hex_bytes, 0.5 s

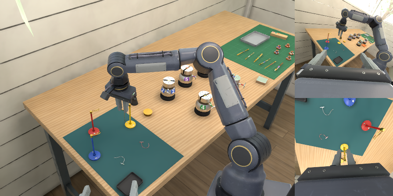R -83 737 830, 4 99 10, -89 -1 45, 17. L -77 597 375, 9 28 96, 97 -23 -2, 110. Camera 880, 1 63 77, 100 -2 0

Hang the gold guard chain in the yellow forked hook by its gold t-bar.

7847F081D8007FF7E4E06800800800800800800000
